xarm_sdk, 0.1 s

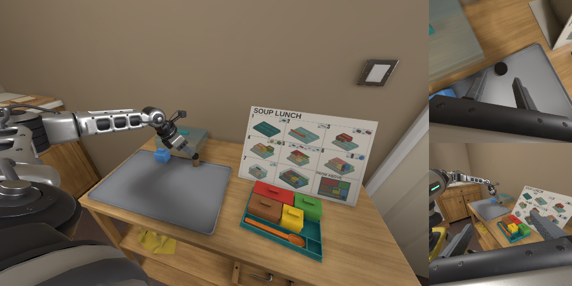R 302 -267 1147, 26 95 -15, 95 -23 21, 110. L 471 466 905, 49 -16 -86, -31 -95 0, 50. Base. Head 37 34. Camera 111 53 1304, 66 50 -56, 60 -80 0
right.set_servo_cartesian([302.3, -267.3, 1146.9, 125.5, -75.1, 130.3])
right.set_gripper_position(850)
left.set_servo_cartesian([471.4, 465.7, 905.4, -179.8, -30.8, -18.2])
left.set_gripper_position(384)
base.move(0.0, 0.0, 0.0)
head.move(37.1, 34.1)

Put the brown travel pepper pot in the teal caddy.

right.set_servo_cartesian([302.5, -267.2, 1146.6, 125.5, -75.1, 130.3])
left.set_servo_cartesian([474.2, 464.4, 901.6, -179.7, -30.8, -18.3])
head.move(37.0, 34.1)
